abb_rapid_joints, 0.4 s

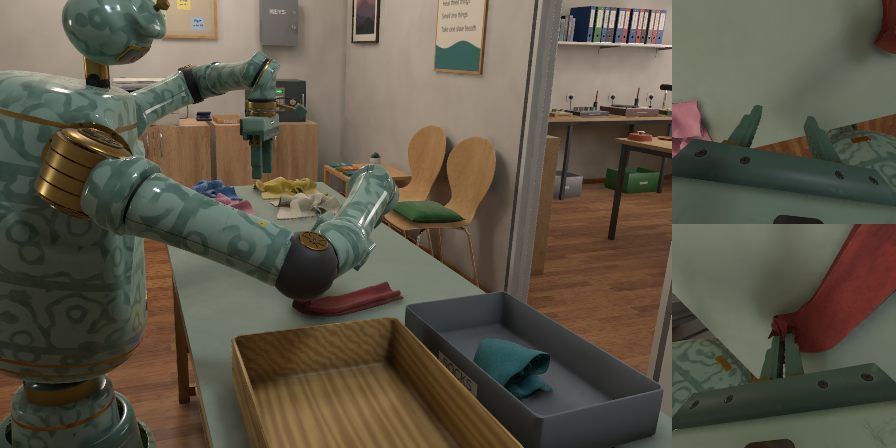R joints 77 27 -65 89 138 -122 49, 467 -77 55, -38 30 -87, 70 -52 -49, 5. L joints 123 51 -92 121 148 -118 81, 420 206 212, 1 0 -100, -50 -87 -1, 60. Torso joints 247. Base. Camera 162 -1093 469, 30 91 -28, 95 -31 2
T_ROB_R: MoveAbsJ [76.6,26.7,-65.5,89.0,138.3,-121.6,49.0], vmax, fine, tool0;
T_ROB_R: g_MoveTo 5.1;
T_ROB_L: MoveAbsJ [122.9,50.9,-91.8,121.1,148.1,-117.7,80.8], vmax, fine, tool0;
T_ROB_L: g_MoveTo 59.6;
Set_torso [246.8];
Set_base [0.0,0.0,0.0];

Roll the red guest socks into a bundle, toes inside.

T_ROB_R: MoveAbsJ [74.9,25.2,-64.1,77.5,143.4,-124.0,40.8], vmax, fine, tool0;
T_ROB_R: g_MoveTo 0.0;
Set_base [0.0,-0.2,0.0];
